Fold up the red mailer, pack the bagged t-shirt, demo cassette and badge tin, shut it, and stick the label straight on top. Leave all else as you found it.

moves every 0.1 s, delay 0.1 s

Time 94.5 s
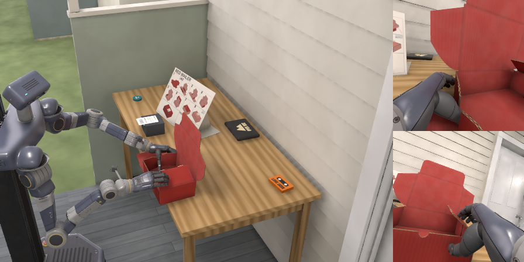C532 R458808630560564548574433499069t512508624i520591625m504593625r488589621l472591609e350841583 L469824687547564439412528462096t524517621i521403626m504394625r487393622l472396603e362798758

R501504505495499501500t502501501i501498501 Lt488499500
R501503503t502500501i501500501 Lt487497501
Rt502499500i501500500m500501500 Lt486496501
Lt486495501
Rt502499500 Lt486494501i501505501
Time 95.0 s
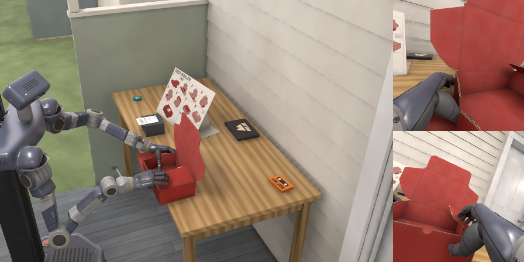C532 R458808632558568544575434505070t513506624i521591626m504592625r488588621l472589609e354840581 L469825687546564438412527462096t524518621i521402626m504394625r487393622l472396603e362798758

R503504504496497504500 Lt487494501
R507506508489495509500i501500500 Lt488495501i501506501
R509507510486494511500 Lt488496500
R509508510485493512500 Lt488498500i502508502
R505506506485493511500 Lt488500499
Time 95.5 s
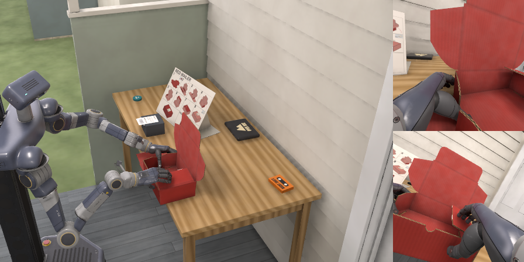C532 R460810634546581536581445520075t513502624i522592625m504593625r488589621l472589609e365836577 L469825686547564439412527462096t523516621i520401626m504394625r487393622l472396603e362798758

R501504500484492510500i499500500r500499500 Lt489501499
R499502496483491509500 Lt487500499
R499500494483491508500r500499500 Lt487498499
R498499494484491508500 Lt486498499
R497498494484491509500m500498500 Lt486497500
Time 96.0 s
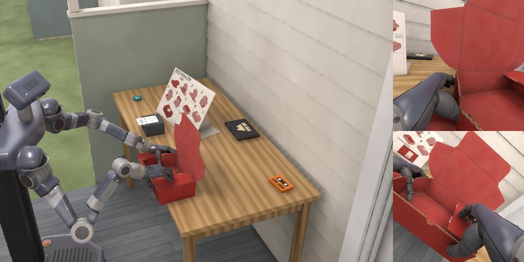C532 R460811633529594516583466544075t515503624i521592625m504595625r488589621l472589609e383823571 L469825687547564439412528461096t523518620i521401626m504394625r487393622l472396603e361799758

R498498494483491509500t500499500r500503500l500505498 Lt486497500
R498498495483491508500t500497500m500496500e523470496 Lt486496500
R500498497484490508500m500494500 Li500507501
R504498499485489508500m500493500l500501500 Lt485496500
R505498500485489508500m500493501 Lt485497501
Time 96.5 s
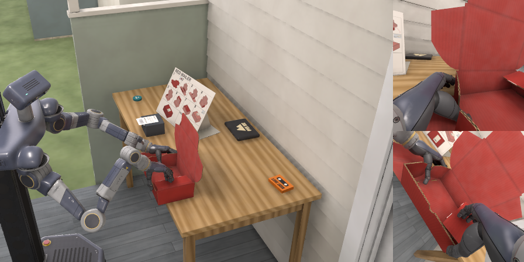C532 R459809629513598488575499566076t515502624i521592625m504595625r487592621l472594607e396807569 L469825686546564439412527462096t522518619i521402626m504394625r487393622l472396603e362798758

R505497500485489507500m500494501 Li500508502
R505497501486489507500m501494501
R505498501486489507500
R505498500485488507500 Lt485496500i500506501
R505498500486488506500m500499500
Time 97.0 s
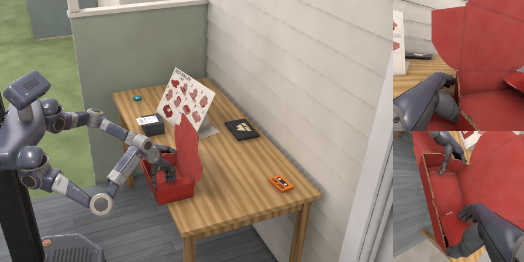C532 R462807629505594465559525577074t515501624i521592625m504589625r487592621l472594608e405793575 L469824686546564438411527462096t521519620i521403626m504394625r487393622l472396603e362797758

R504500499489486502500 Li500505501
R504502499492484498500m499501500 Lt485496500
R504502499493482496500m500502500 Lt484496500
R504502498493482495500m500503500
R504503498495482495500m500503500
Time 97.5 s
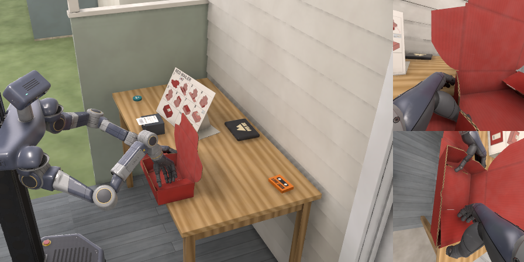C532 R464807629517585449535543583074t515502624i521592625m504589625r487592621l472594608e408787578 L469824686546564438411527462096t521518620i521402626m504394625r487393622l472396603e362798758

R504504497497482496500
R505504496503483497500i500499500
R506504495508484498500
R507504494511484498500e491512483
R507504494512484498500
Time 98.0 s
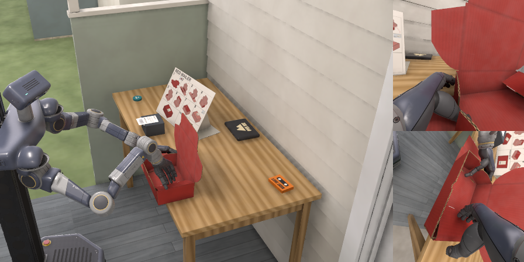C532 R468809627540584463506538592075t515502624i521591625m504592625r487592621l472594608e406790573 L469824686546564438411527462096t521518620i521402626m504394625r487393622l472396603e362798758

R506505494513486501500 Lt484496500
R507506494514488504500
R507507494515490506500 Lt483496500
R507507495515491507500i500499501 Li501507501
R505505497510494505500
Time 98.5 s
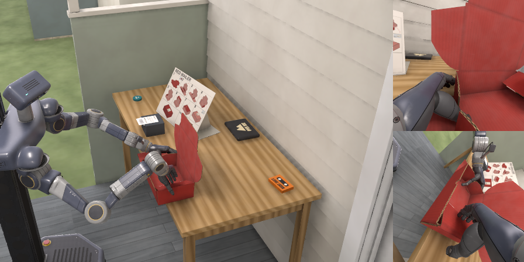C532 R472812626540592497481511598075t515502624i521592625m504592625r487592621l472594608e402796568 L469824686546564438412527462096t521518620i521402626m504394625r487393622l472396603e362798758

hold
Lt483496500
Ri500498500
Rt500502500m500498500r500497500l500498501
R500503500500499500500t500505500i500497500m500495500r500494500l500496502
R499505500501498501500i500496500l500496501
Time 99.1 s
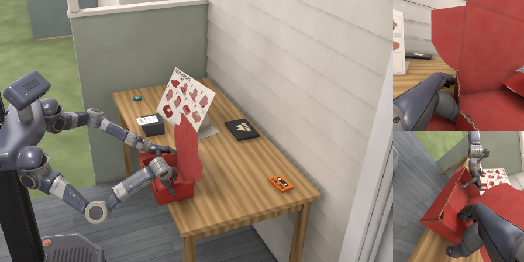C532 R473813626537593505477504597075t515502624i521592626m504591625r487591621l472593608e402797569 L469824686546564438411527462096t521518620i521403626m504394625r487393622l472396603e362797758

R499506500501498502500t500505500i500501500m500495500r500494500l500495501
R499506500501498502500t500504500m500495500r500495500l500494500
R498506501501498501500t500504500m500499500r500495500l500495500
R498506501501498501500t500504500m500501500r500495500l500495500
R499505500500498502500t500504500r500495500l500495500
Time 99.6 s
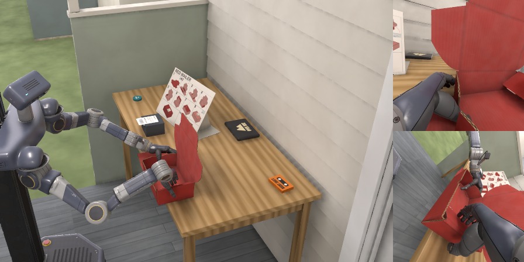C532 R473815626535593508474502597065t515508624i521592626m504585625r487583621l472585609e402798570 L469824686546564438411527462096t520518620i521404626m504394625r487393622l472396603e362797758

R499505500500498502500t500504500r500495500l500495500
R499505499t500504500r500495500l500495500
R500505498t500504500r500496500l500495500
R500504498500500500500t500504500r500501500l500495500
R500504498t500504500r500501500l500495500
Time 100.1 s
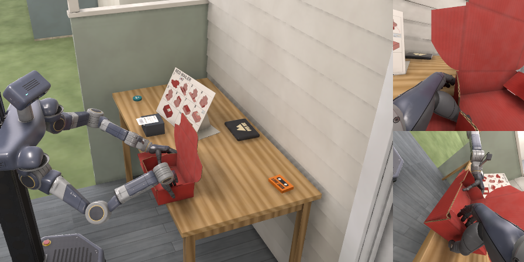C532 R472818626533594510471500596060t515515624i521593626m504587625r487576621l472576609e402798570 L469824686546564438411527462096t520518620i521404626m504394625r487393622l472396603e362797758

R500504498t500503500l500495500
R500504498t500503500l500495500
R500504498t500503500r500500501l500495500
R500504498t500503500l500495500
R501504498t500503500l501495500
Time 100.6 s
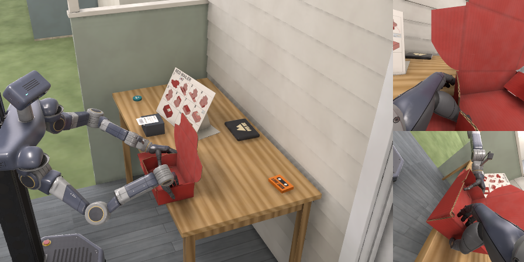C532 R472820625533594511471499596055t515520624i521593626m504587625r487578621l472568609e401799570 L469824686546564438411527462096t520518620i521404626m504394625r487393622l472396603e362797758

R501503497t500503500l501495500
R500503497t500503500l501500500
R500503497t500503500
R501503496t500503500
R501503496t499503500l500499500
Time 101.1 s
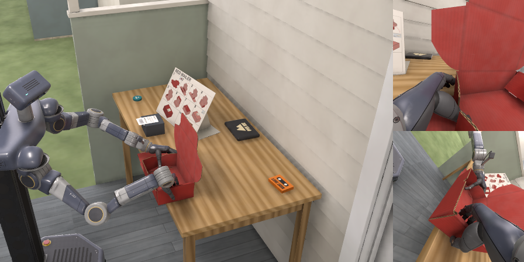C532 R473821625533594511471500596051t516524625i521593626m504587625r487578622l472566609e401800570 L469824686546564438411527462096t520518620i521404626m504394625r487393622l472396603e362797758

R501503497t499503500l500499500
R501503497t500503500
R501503496t500503500l501499500
R500503496t500503500
Rt500503500
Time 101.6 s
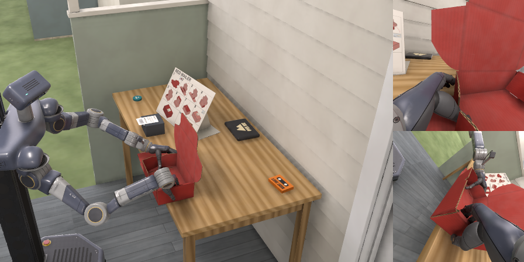C532 R473822623533594511470500595046t515529625i521593626m504587625r487578622l472567610e401800570 L469824686546564438411527462096t520518620i521404626m504394625r487393622l472396603e362797758

R500502498t500503500
Rt500503500
hold
R500503499t500503500
R500506499t500503500
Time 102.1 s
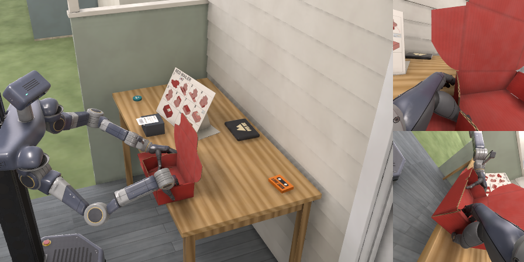C532 R473822623533594511470500596042t515533625i521593626m504587625r487578622l471568610e401800569 L469824686546564438411527462096t520518620i521404626m504394625r487393622l472396603e362797758

R500507499t500503500
R500507499t501511496i500493501m500496500r501507499l501519500
R500507499t503527487i499484500m500491499
R500507500t506539477i499475499m500487498
Rm501488498r500499500l501502499 Lt483496500
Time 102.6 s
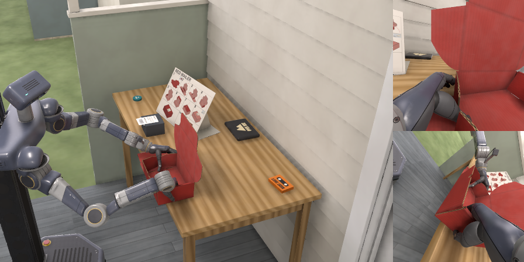C532 R474825621533594510471500596025t514542621i521583626m504582625r488584621l472585610e400801569 L469824686546564438411527462096t520518620i521404626m504394625r487393622l472396603e362797758

Rt507533481i500482497m501487497r500494500
Ri500482496m500487497l500499500
R497502506t507533481r500494500l500499500
Rm500491498r500494499
Ri500489498r500494499
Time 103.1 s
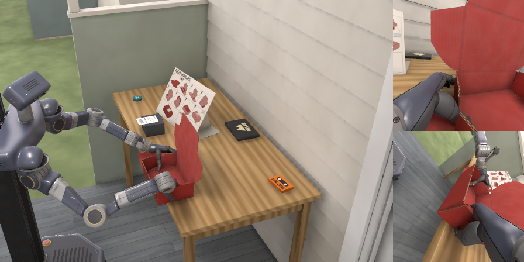C532 R474826621533594509472500596012t514547621i521574625m504574624r488577621l473584610e400801569 L469824686545564438411526462096t519519619i520404626m504394625r487393622l472396603e362797758

Rr500502500l500499500 Lt485495500
Rr500504501
Rt504522488i500493499m500495499r500503501
R497501507t501507497i500498500m500499500r500498500l500501500 Lt486496500
R497500508t500499500i500501500m500501500l500502500 Lt487496500
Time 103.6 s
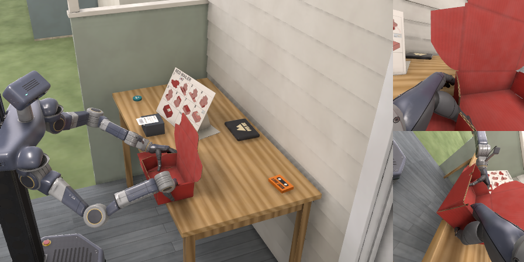C532 R474825621533594509472501596012t514547621i521573625m504574624r488578622l473583610e400801569 L469824686546564438411526462096t519519619i520404626m504394625r487393622l472396603e362797758

Rt500498500i500503500m500503500r500500499l500503500
R498499507t500499499i500505500m500504500r500503499l500503500
Rt501498499i500505500m500505500r500505500l500504499 Lt488497500
R499498505t501481501i500507500m500507501r500507501l500506498 Lt488496500
R499496504t501476501i500503500m500504501r500503501l500503499
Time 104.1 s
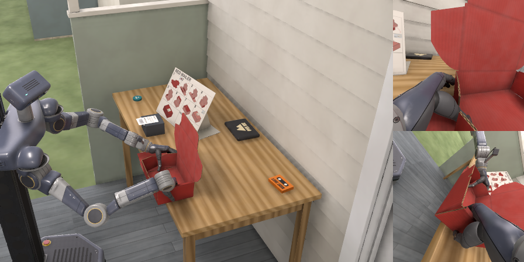C532 R473825623533594510471500596026t514537622i521578625m504579624r488580621l472588609e400801570 L469824686546564438411527462096t520519619i520403626m504394625r487393622l472396603e362797758

R499494503499500499500t501476501i500499500m500500501r500499500l500500501 Lt488496501i502505502
R499493502498501499500t500491500i500496500m500496500r500496500l500497501
R499491502497501499500t500499500i500496500m500495500r500496500l500495501
R499490503496501499500t500503501l500495500e504491499 Li501507501
R499490503496502499500l500496499
